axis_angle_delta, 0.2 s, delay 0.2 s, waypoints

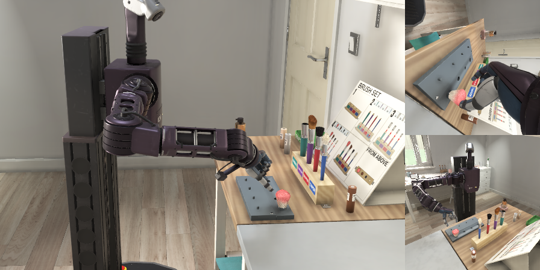R 453 -335 92, 64 8 -77, -12 99 0, 35, tips 12 7 105, 13 72 105, 5 37 62, -8 34 55, -18 33 50. Base. Camera 351 -1564 637, -5 95 -32, 100 6 1

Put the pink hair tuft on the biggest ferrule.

position: 1.9 0.1 -0.9; gripper: 3.5; thumb: 0.0 0.0 0.0; index: 0.0 0.0 0.0; middle: 0.0 0.0 0.1; ring: 0.0 0.0 0.0; little: 0.1 0.0 -0.1
base: 0.0 0.0 0.0
